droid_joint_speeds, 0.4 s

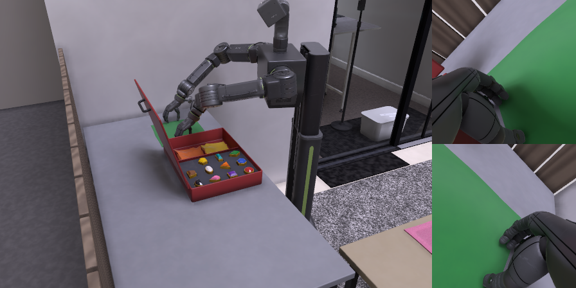R joints 78 53 -109 87 57 -27 39, 577 -267 17, 1 0 -100, 95 32 1, 46, tips 13 10 105, 17 68 106, 3 69 105, -11 69 102, -23 70 92. L joints 83 -1 -119 83 48 -76 121, 509 -56 18, 1 0 -100, -95 -32 0, 46, tips 13 -10 105, 18 -69 105, 3 -69 105, -11 -68 102, -23 -71 92. Torso joints 733. Base. Camera 422 1612 951, -4 -86 -51, -100 6 -2

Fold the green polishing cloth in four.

[-0.01, -0.01, 0.00, -0.01, -0.02, 0.01, 0.01, 0.43, 0.000, 0.000, 0.000, 0.000, 0.000, 0.000, 0.000, 0.000, 0.000, 0.000, 0.000, 0.000, 0.000, 0.000, 0.000, -0.03, 0.01, 0.02, -0.01, -0.02, -0.01, -0.02, 0.43, 0.000, 0.000, 0.000, 0.000, 0.000, 0.000, 0.000, 0.000, 0.000, 0.000, 0.000, 0.000, 0.000, 0.000, 0.000, 0.002, 0.000, 0.000, 0.000]
